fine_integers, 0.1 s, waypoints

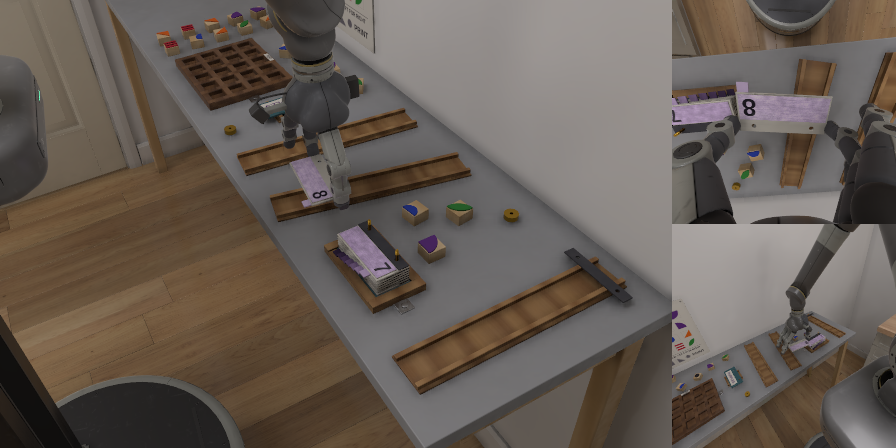R 547 -33 102, 2 2 -100, 2 100 2, 114, tips 0 -71 176, 30 105 172, 0 66 179, -30 101 173. Camera 297 -844 723, 23 72 -66, 93 -36 -7
54737,-3280,10210,317,31166,253,11366,0,-7131,17622,3034,10479,17154,0,6565,17875,-3034,10141,17345

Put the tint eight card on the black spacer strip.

56516,-12542,10210,-1259,31325,258,9967,0,-5328,17722,3034,9701,17506,0,3769,17775,-3034,9444,17579
